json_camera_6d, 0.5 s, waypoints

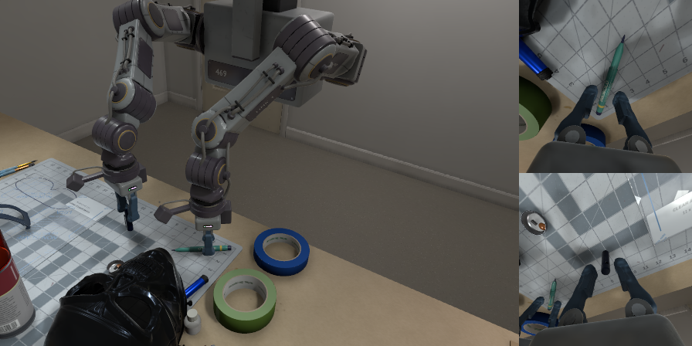R -278 78 765, -7 83 55, -72 -42 55, 26. L -105 142 743, -6 83 55, -12 -56 82, 23. Base. Camera 558, 7 -84 -55
{"right": {"position": [-0.278, 0.078, 0.765], "rotation": [-0.694, 0.356, -0.625, -0.717, -0.424, 0.554], "gripper": 0.026}, "left": {"position": [-0.105, 0.142, 0.743], "rotation": [-0.990, 0.018, -0.139, -0.125, -0.556, 0.822], "gripper": 0.023}, "base": [0.000, 0.000, 0.000]}

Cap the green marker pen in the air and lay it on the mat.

{"right": {"position": [-0.280, 0.088, 0.772], "rotation": [-0.694, 0.354, -0.627, -0.717, -0.422, 0.555], "gripper": 0.026}, "left": {"position": [-0.106, 0.153, 0.750], "rotation": [-0.990, 0.014, -0.141, -0.125, -0.553, 0.823], "gripper": 0.022}, "base": [0.000, 0.000, 0.000]}
